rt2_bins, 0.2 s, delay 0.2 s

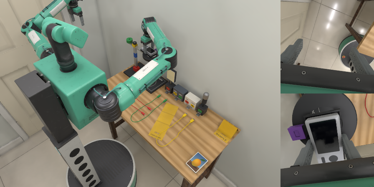R 668 71 303, 0 3 -100, -100 9 0, 57. L 472 640 402, 0 2 -100, 12 -99 -2, 100. Base. Camera -213 -778 1158, 46 51 -73, 71 -71 -4

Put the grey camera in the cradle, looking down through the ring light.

0 129 128 128 128 128 128 93 128 128 128 128 128 128 24 128 128 128
